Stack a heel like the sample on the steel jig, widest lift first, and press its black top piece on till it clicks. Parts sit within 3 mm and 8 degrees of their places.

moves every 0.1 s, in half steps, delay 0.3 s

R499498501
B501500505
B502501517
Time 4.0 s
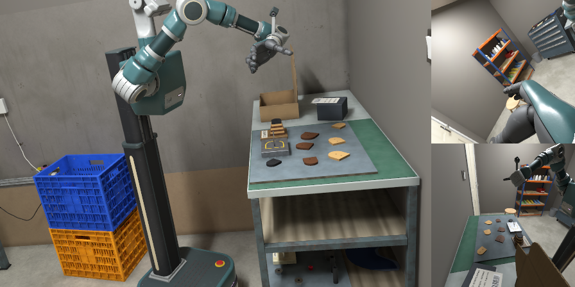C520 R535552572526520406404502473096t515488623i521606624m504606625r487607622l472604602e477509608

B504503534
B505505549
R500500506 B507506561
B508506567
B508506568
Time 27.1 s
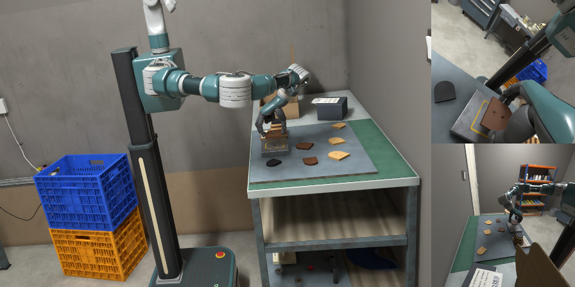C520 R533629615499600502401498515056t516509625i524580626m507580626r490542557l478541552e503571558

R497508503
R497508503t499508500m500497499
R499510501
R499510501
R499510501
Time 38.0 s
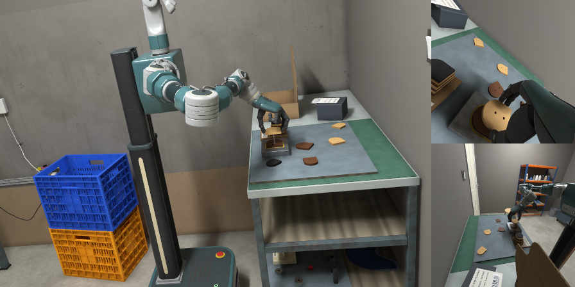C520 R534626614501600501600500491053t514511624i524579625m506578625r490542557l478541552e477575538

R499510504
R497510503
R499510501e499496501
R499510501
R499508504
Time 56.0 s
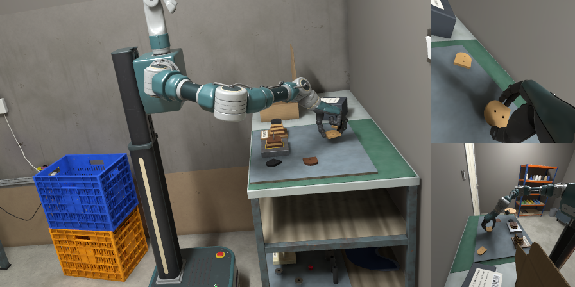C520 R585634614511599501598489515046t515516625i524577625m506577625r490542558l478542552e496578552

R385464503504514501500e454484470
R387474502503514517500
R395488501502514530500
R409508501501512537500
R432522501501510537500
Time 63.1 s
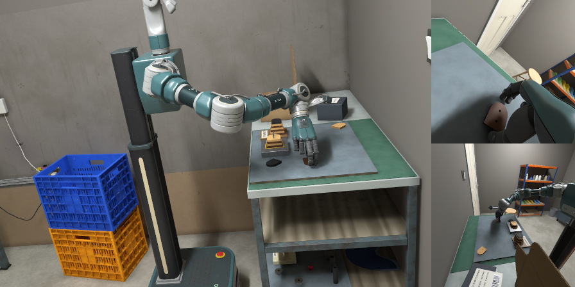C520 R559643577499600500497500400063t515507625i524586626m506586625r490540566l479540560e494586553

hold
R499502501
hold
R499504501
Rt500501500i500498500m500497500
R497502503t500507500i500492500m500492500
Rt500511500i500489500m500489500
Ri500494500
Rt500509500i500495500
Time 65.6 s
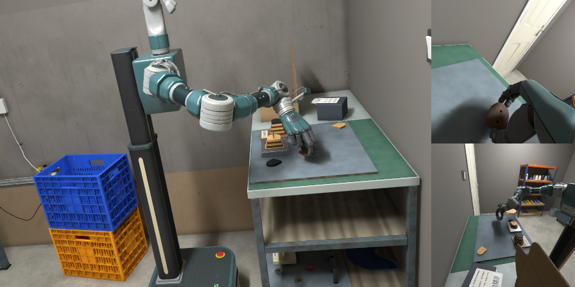C520 R557635579519598494531488406049t515512624i524576625m506576625r491541558l479541553e487581545

R476472530480436503500
R478474531480436506500
R476476533482436504500
R476478533482434504500
R475480534482434504500e445476480
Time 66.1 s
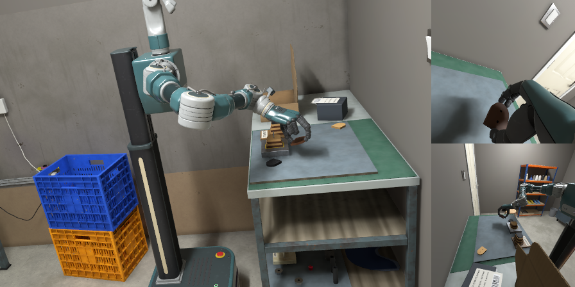C520 R552627586531595493578470445049t515512624i524576625m506576625r490542558l478541552e473575536

R475482534482436504500e450474482
R475482534483436503500
R476484536483436503500
R475486537482434504500
R475488537482434504500
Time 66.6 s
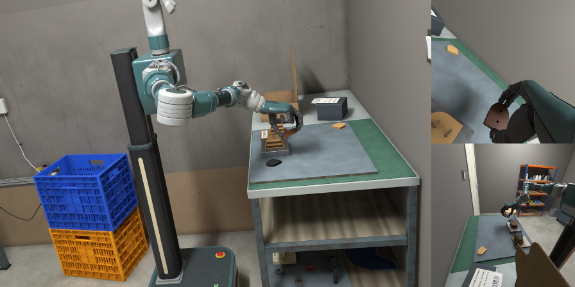C520 R546621595531595495595470506049t515512624i524576625m506576625r490542558l478541552e460569530

R474492536483434503500
R474496536483434503500
R475498537483434506500
R478504537485436516500
R481508534486438526500e555476515
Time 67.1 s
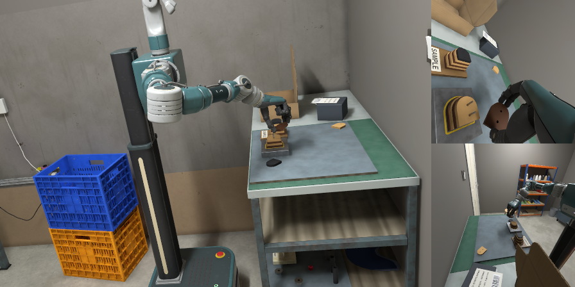C520 R539618605529596498573478565049t515512624i524576625m506576625r490542558l478541552e453566529

R485514527489440531500
R488516521493444533500
R492516514498458528500
R497510509499474518500
R497504503499486510500
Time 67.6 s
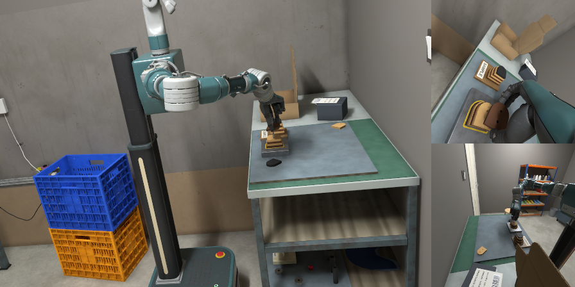C520 R534621613510599500527497596049t515512624i524576625m506576625r490542558l478541552e465561532

hold
R497500503
hold
hold
hold
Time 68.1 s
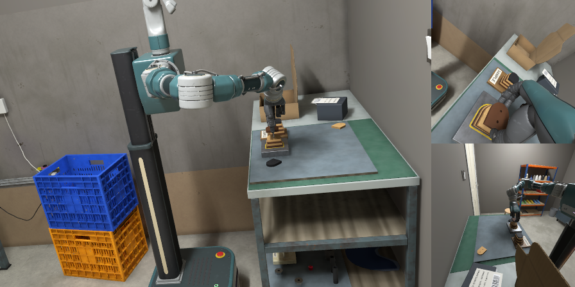C520 R533623614498600500509500600049t515512624i524576625m506576625r490542558l478541552e475561536

R500500503500502500500
R503502503499504501500
R503504503
hold
R499504501
R497508503
R497510503
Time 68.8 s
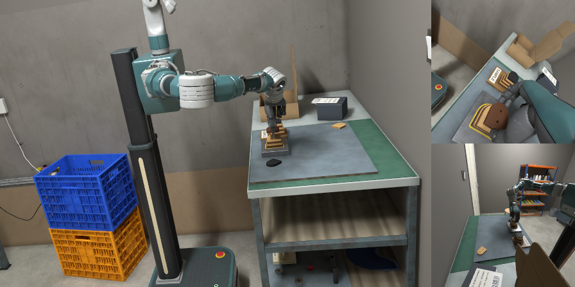C520 R534623614497600500511501599049t515512624i524576625m506576625r490542558l478541552e476562537

R497510503
R499510501
R499510501
R499510501
R499510501
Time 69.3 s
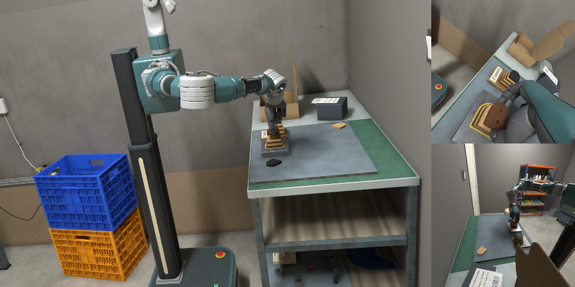C520 R534625614497600500511501599048t515513624i524576626m506576625r490542558l478541552e476562537

R499510501
R499510501
R497508503
hold
hold
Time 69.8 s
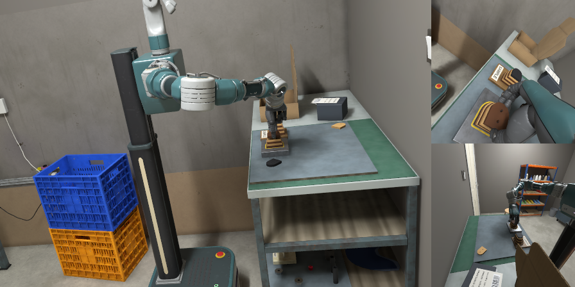C520 R534628614497600500511501599048t515513624i524576626m506576625r490542558l478541552e476564537

hold
Rt500505500i500497500m500497500
Rt500501500i500499500m500499500
Rt500499500i500501500m500501500
Rt500499500i500502500m500502500
Rt500498500i500503500m500502500
Rt500497500i500503500m500503500
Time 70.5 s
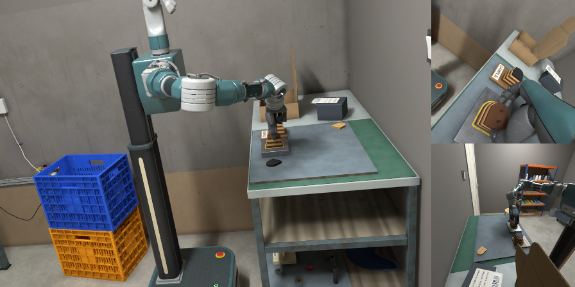C520 R534630614497600500511501599050t515512624i524576626m506576625r490542558l478541552e476564537

Rt500496500i500507500m500506500r500500502l500499502
Rt500499500m500506500r500500504
Ri500504500r500499503l501498503
Rr500500502l501499503
R499490501r500500502l500500502
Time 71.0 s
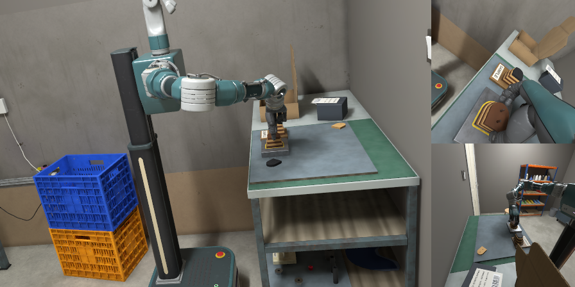C520 R534630614497600500511501599059t515508624i524583626m506582625r490541559l478541553e476564537

R499468501r500500502l500500502
R510448510500504494500r500500502l500500502e496476499
R540440528501512484500r500500502
R569448544503518477500r500500502l500500502
R588472555507524470500
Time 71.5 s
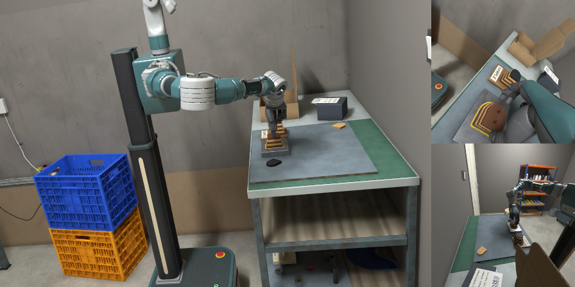C520 R534625614498600500512501599061t515509624i524585626m506584625r490541563l478540557e476563537

R597494561511528466500r500499501
R600508561515530467500r500499501e551498536
R600516561517530474500e559502543
R600522561515530484500
R600530561515530493500
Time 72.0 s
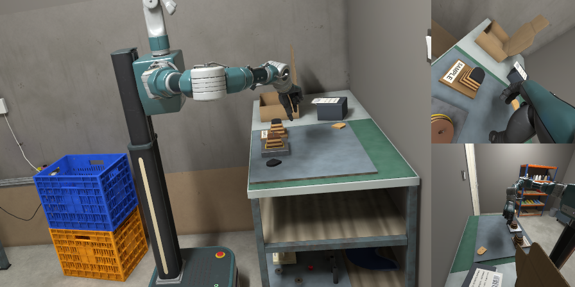C520 R557617627522597503531490594061t515509624i524585626m506584625r490540565l478540559e485559542

R601538559514530497500
R600542558511530505500l501499500
R597546555507530518500
R591550550503530528500e568524616
R577556541496530535500e557532622
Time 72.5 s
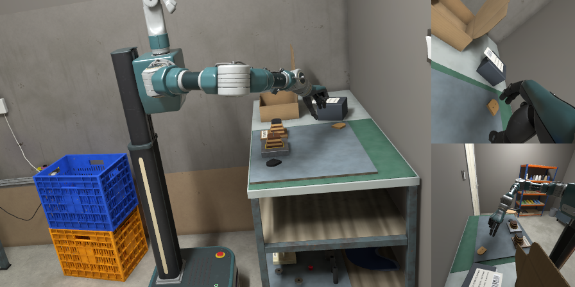C520 R585625643532594508555475580061t515509624i524585626m506584625r490540566l478540559e503562558

R556552532493526535500e540536614
R529542519495518528500
R510526507495510517500
R499514501
R499502501
